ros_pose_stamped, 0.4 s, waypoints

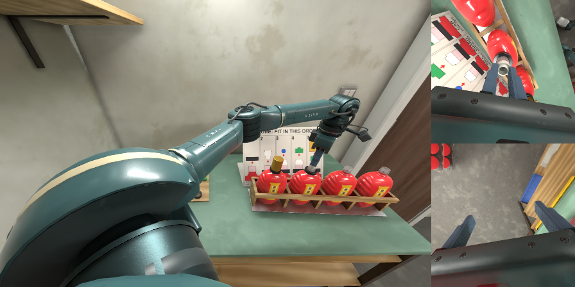R 376 -299 344, 0 0 -100, 0 100 0, 110. L 620 212 245, 1 0 -100, -98 -20 -1, 19. Base. Head 56 32. Camera 78 74 588, 47 70 -54, 83 -56 0
right_pose: {position: {x: 0.3762, y: -0.2987, z: 0.3440}, orientation: {x: 0.001, y: 1.000, z: 0.000, w: 0.001}}
right_gripper: {position: 0.1100}
left_pose: {position: {x: 0.6205, y: 0.2116, z: 0.2455}, orientation: {x: -0.774, y: 0.633, z: -0.001, w: 0.003}}
left_gripper: {position: 0.0189}
base: {forward: 0.0000, left: 0.0000, turn_left: 0.000}
head: {pan: 0.977, tilt: 0.566}

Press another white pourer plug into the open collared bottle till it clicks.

right_pose: {position: {x: 0.3771, y: -0.2985, z: 0.3435}, orientation: {x: 0.001, y: 1.000, z: 0.000, w: 0.000}}
left_pose: {position: {x: 0.6212, y: 0.2120, z: 0.2270}, orientation: {x: -0.774, y: 0.633, z: 0.001, w: 0.001}}
left_gripper: {position: 0.0127}
base: {forward: 0.0000, left: -0.0001, turn_left: 0.000}
